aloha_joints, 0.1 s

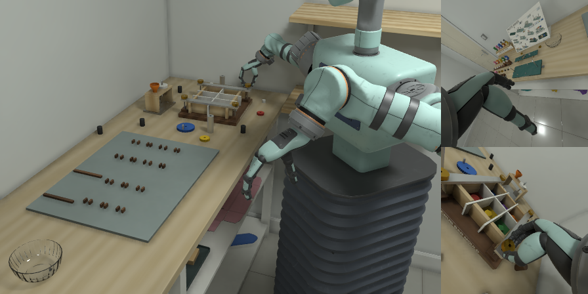R joints -43 40 75 67 106 -84 -23, -58 -763 97, 1 2 -100, 80 -60 0, 17, tips 13 23 104, 21 55 105, 6 51 105. L joints 72 88 -44 113 108 -93 73, 483 315 362, 0 0 -100, -100 0 0, 81, tips 13 10 103, 18 -89 104, 3 -90 105. Torso joints 293. Base. Camera 876 921 828, -38 -79 -48, -91 42 2
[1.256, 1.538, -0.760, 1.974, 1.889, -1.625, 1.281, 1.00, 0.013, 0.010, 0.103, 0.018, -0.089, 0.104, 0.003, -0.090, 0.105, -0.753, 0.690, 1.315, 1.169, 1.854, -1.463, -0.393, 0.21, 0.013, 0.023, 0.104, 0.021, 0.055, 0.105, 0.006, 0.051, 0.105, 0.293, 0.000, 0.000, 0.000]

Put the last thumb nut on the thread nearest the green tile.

[1.256, 1.537, -0.760, 1.974, 1.889, -1.625, 1.280, 1.00, 0.013, 0.010, 0.103, 0.018, -0.089, 0.104, 0.003, -0.090, 0.105, -0.748, 0.686, 1.309, 1.170, 1.844, -1.456, -0.397, 0.03, 0.016, 0.047, 0.095, 0.018, 0.041, 0.099, 0.005, 0.041, 0.100, 0.293, 0.000, 0.000, 0.000]
